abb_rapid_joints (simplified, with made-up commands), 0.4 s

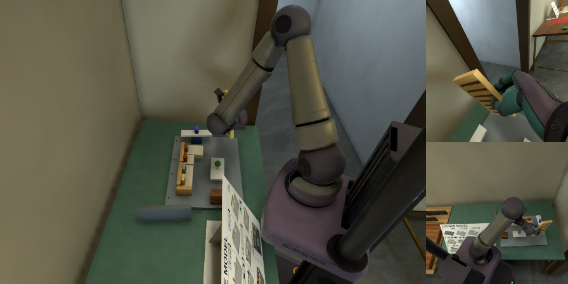R joints 39 42 32 123 81 -77 40, 420 -267 222, 54 -57 -62, -73 -68 0, 10, tips 15 34 124, 23 59 125, 5 59 125, -10 43 56, -22 42 51. Torso joints 794. Base. Camera 112 560 889, 31 -67 -68, -89 -45 4
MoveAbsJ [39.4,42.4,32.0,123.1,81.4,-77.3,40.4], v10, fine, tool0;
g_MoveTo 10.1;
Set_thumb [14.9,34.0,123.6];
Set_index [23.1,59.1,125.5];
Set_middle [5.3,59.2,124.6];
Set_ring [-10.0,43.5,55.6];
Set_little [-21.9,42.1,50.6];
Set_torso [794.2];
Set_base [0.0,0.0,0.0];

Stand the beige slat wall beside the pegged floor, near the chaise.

MoveAbsJ [48.9,26.1,35.9,128.6,78.6,-58.1,18.0], v200, fine, tool0;
g_MoveTo 0.0;
Set_thumb [18.4,60.5,111.8];
Set_index [20.7,43.2,119.2];
Set_middle [5.1,46.4,118.6];
Set_ring [-10.1,43.7,55.4];
Set_little [-21.4,41.6,51.0];
Set_base [0.1,-0.2,0.0];
